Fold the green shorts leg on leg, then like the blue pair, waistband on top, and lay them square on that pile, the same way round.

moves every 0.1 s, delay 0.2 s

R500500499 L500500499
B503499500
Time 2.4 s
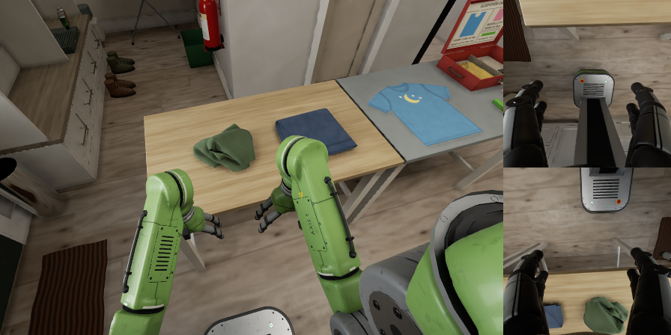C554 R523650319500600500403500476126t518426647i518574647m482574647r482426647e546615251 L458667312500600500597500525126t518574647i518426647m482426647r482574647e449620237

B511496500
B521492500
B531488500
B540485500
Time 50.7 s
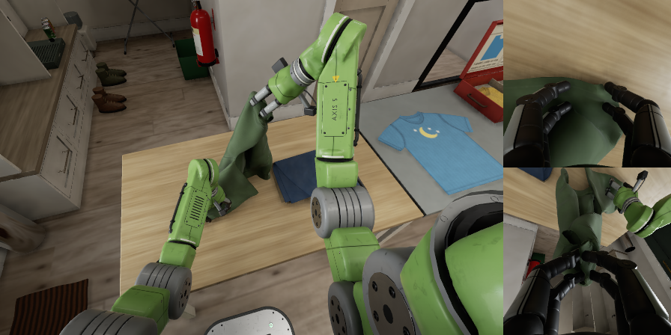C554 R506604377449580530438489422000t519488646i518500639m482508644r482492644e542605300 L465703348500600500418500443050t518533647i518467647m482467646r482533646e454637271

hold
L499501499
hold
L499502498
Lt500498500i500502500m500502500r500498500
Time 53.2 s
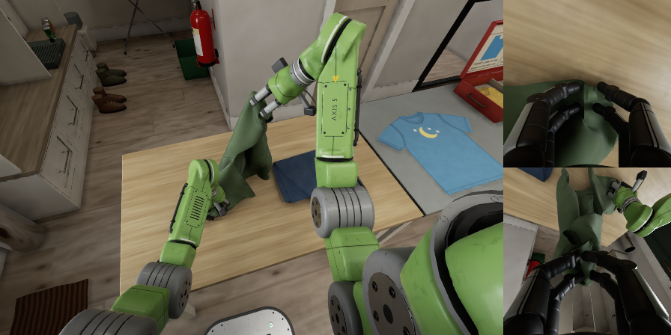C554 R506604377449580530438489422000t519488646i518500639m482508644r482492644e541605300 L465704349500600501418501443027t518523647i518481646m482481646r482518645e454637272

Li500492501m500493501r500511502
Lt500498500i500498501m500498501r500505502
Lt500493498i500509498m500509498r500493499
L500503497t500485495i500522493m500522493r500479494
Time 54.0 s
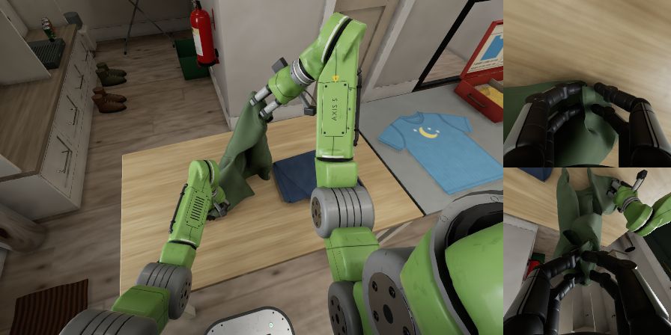C554 R506604377449580530438489422000t519488646i518500639m482508644r482492644e542605300 L465705348500600500418500443006t518513642i518491640m482489641r482510641e454637271

L499502499t500500502i500498503m500502501r500498501
Lt500501502i500497503m500501502r500499502
Lt500502502i500496503m500499502r500501502
Li500496502r500501502
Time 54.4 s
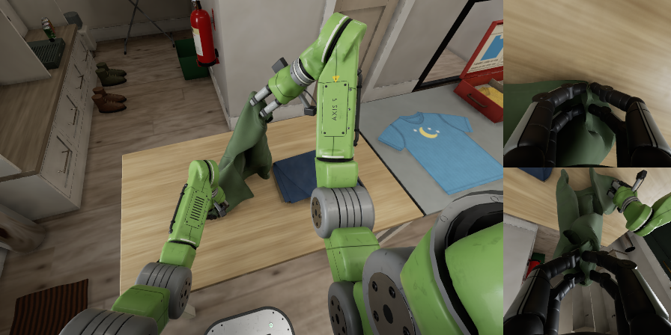C554 R506604377449580530438489422000t519488646i518500639m482508644r482492644e542605300 L465705348500600500418500443002t518511643i518493641m482490642r482509642e454637272

Lt500503501i500495502m500498502r500503502
Lt500505501i500492502m500494502r500508503
Lt500507501i500490502m500491502r500511503
Lt500506501i500491502m500491502r500511503
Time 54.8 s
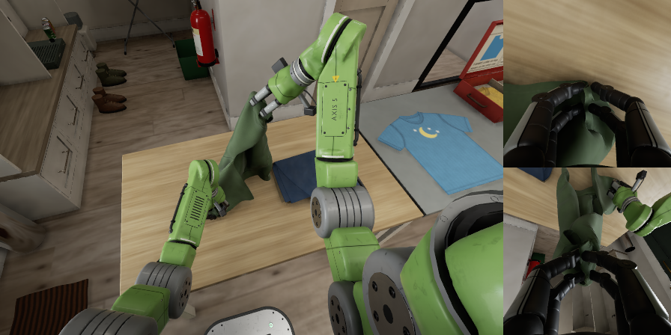C554 R506604377449580530438489422000t519488646i518500639m482508644r482492644e541605300 L465704349500600501418501443007t518513645i518490644m482489644r482509643e454637272

Li500492502m500492502r500511503
Lt500499500i500497502m500497502r500507503
L499503497t500495499i500504500m500504500r500498501
Lt500489496i500514495m500514495r500488496
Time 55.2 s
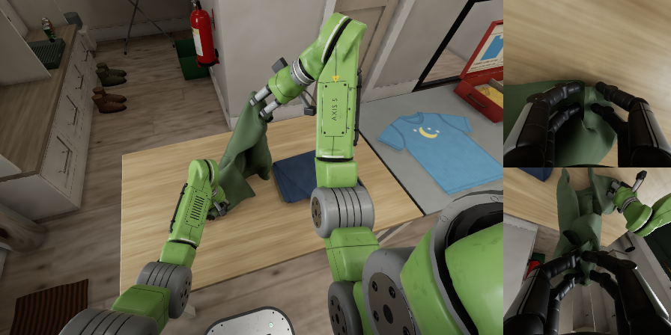C554 R506604377449580530438489422000t519488646i518500639m482508644r482492644e541605300 L465704349500600501418501443022t518520646i518482645m482482645r482515644e454637272

Lt500484493i500522490m500523490r500479491
Lt500486494i500520491m500521490r500480491
Lt500487495i500518492m500522490r500479490
L500502497t500488495i500516493m500520491r500480491
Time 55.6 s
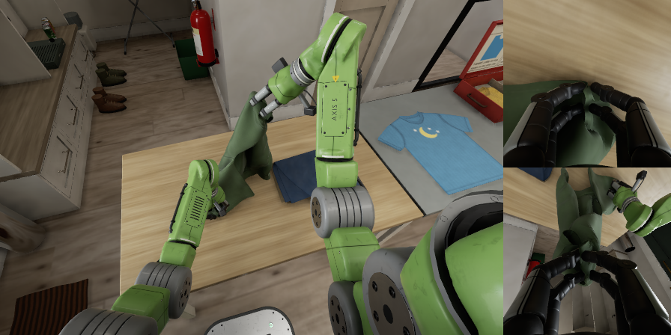C554 R506604377449580530438489422000t519488646i518500639m482508644r482492644e542605300 L465705348500600500418500443000t518510643i518493642m482490643r482509643e454637272

Lt500489495i500515493m500519491r500482492
L500503498t500487494i500517492m500521490r500480491
Lt500480489i500526484m500530482r500471482
Lt500477487i500531480m500535478r500466478
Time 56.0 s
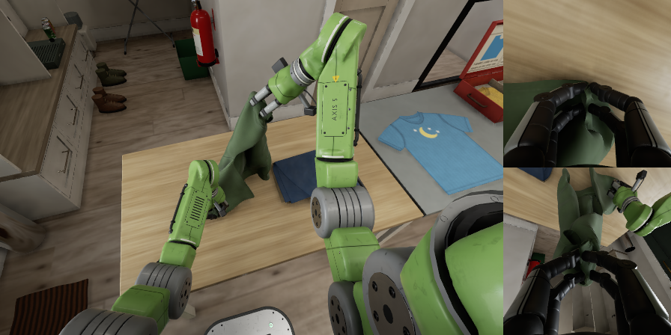C554 R506604377449580530438489422000t519488646i518500639m482508644r482492644e542605300 L465704348500600501418500443000t518509644i518493642m482490644r482508643e454637272

Lt500473483i500535474m500539472r500462472
Lt500472482i500536473m500540471r500461471
hold
hold
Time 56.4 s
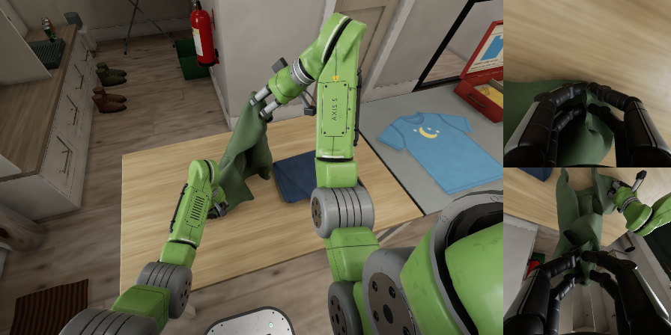C554 R506604377449580530438489422000t519488646i518500639m482508644r482492644e542605300 L465704349500600501418500443000t518509644i518494642m482491643r482508643e454637272

hold
hold
hold
L499497497
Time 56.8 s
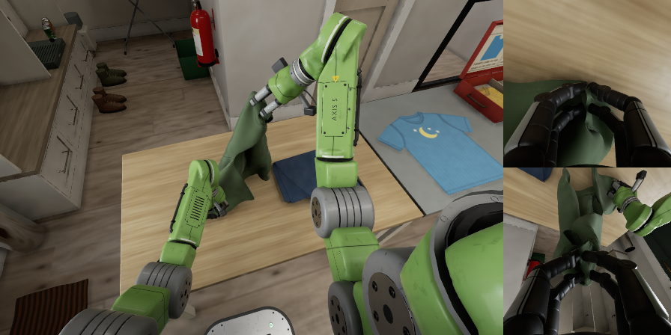C554 R506604377449580530438489422000t519488646i518500639m482508644r482492644e542605300 L465704349500600501418500443000t518508644i518494642m482491643r482508643e454637272

R499498499500501500500 L498490497
R498497499500502500500 L496482499500501500500r500461471
R498496498500502500500 L495475500500502500500
R498496498500502500500 L494471499499503500500
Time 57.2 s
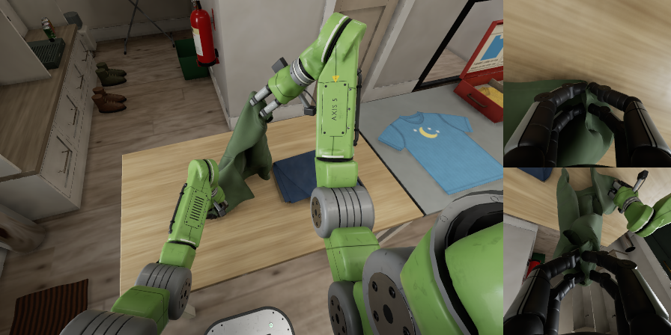C554 R506604377449581530438489423000t519488646i518500639m482508644r482492644e541605300 L465703348500600500418500443000t518508644i518494642m482491643r482508643e454637271

R498496498499503500500 L492468499
R498496499499504500500 L491468500501502500500
R498496499499504500500 L490469500502502500500
R498496499499504501500 L488470499503502500500
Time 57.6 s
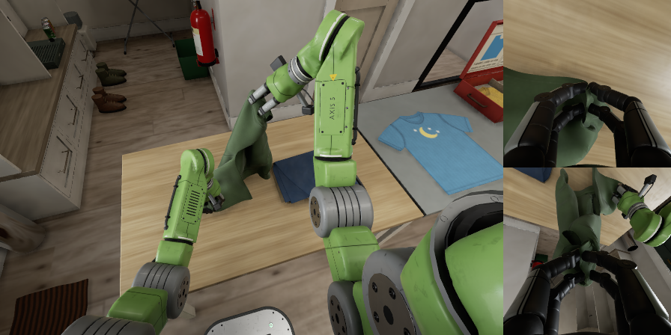C554 R505603377450581531435488425000t519488646i518500639m482508644r482492644e541604300 L462691348500600500416500446000t518508644i518494642m482491644r482507643e453636271

R498496499499504501500 L486471499503502500500
R498496499498504500500 L485471499504502500500r500461471
R498496499498504500500 L483471499504502500500i500537473
R498496499499505500500 L482472499503502500500m500541470
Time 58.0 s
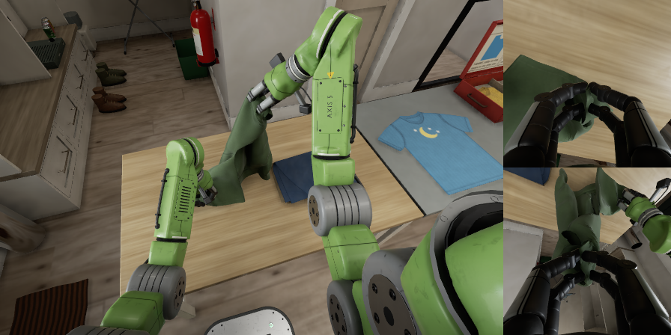C554 R505602377452581532430486430000t519488646i518500639m482508644r482492644e540604301 L457678348501600505414503449000t518508644i518494642m482491644r482507643e451635271

R498496499499505500500 L481472500503502500500
R498495499499504500500 L480473499503502500500
R498495499499504500500 L480473499503502500500
R498496499499504501500 L479474499504502500500
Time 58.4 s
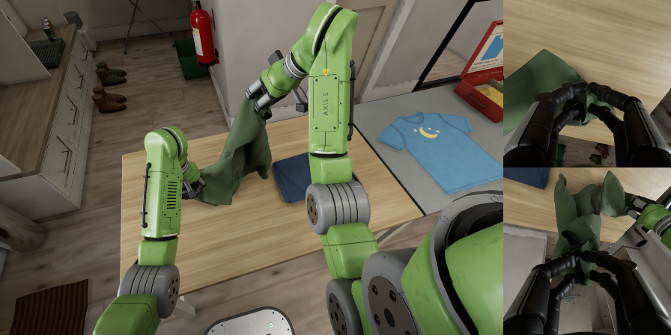C554 R504601378454582533425485435000t519488646i518500639m482508644r482492644e539602301 L450666349501599510413506452000t519508644i518494642m482490644r482507643e449633270

R498496499498504501500 L478473500504501500500
R499496499498505500500 L478473500503501500500
R499495499499505500500 L478473500503502500500
R498495499499504500500 L478473499504502500500
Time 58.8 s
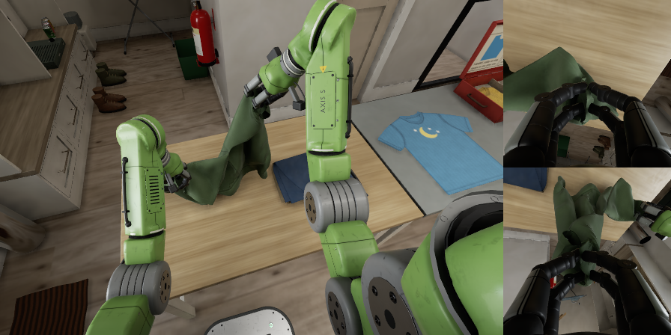C554 R503599378455583534422483440000t519488646i518500639m482508644r482492644e538601302 L441654349502599516411509454000t519508644i518494642m482490644r482507643e445629271

R498495499499504500500 L479473499504502500500
R499496499499504500500 L479473499504502500500
R499496499499505501500i500469478 L479473500504502500500
R498496499498505501500 L480473500504502500500
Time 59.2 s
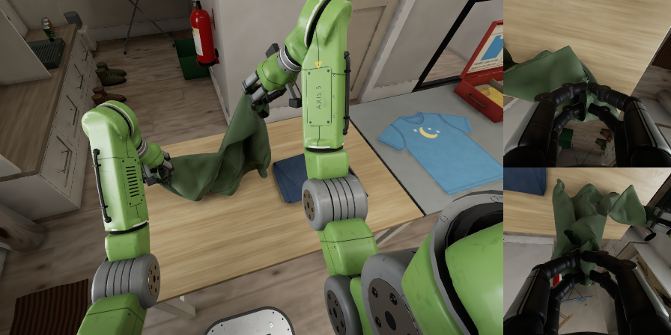C554 R503598378458584535418481446000t519488646i518500639m482508644r482492644e537600302 L431643349503598521410512458000t519508644i518494642m482490644r482507643e441623272

R498496499498505500500 L481473500504502500500
R498496499499505500500 L481472499504501500500
R498495499499505500500 L481472500505501500500
R498495499499506500500 L481472500506502500500
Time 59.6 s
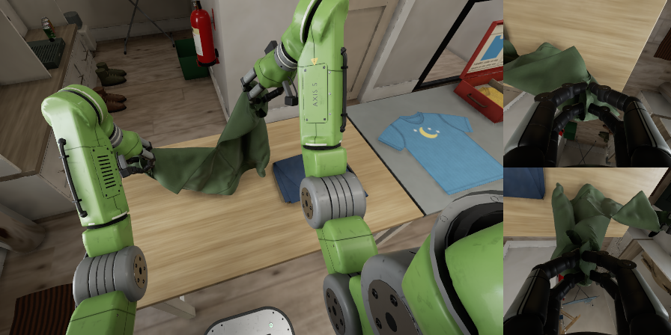C554 R502597379460585535414480452000t519488646i518500639m482508644r482492644e536599303 L422631350504596527409515461000t519508644i518494642m482490644r482507643e437616273

R497496499499506500500 L481472500506502500500
R497496499499506500500 L481472500505502500500r500461471
R498496499499506501500 L481472501505501500500m500541469
R498496499498506501500 L481473501505501500500
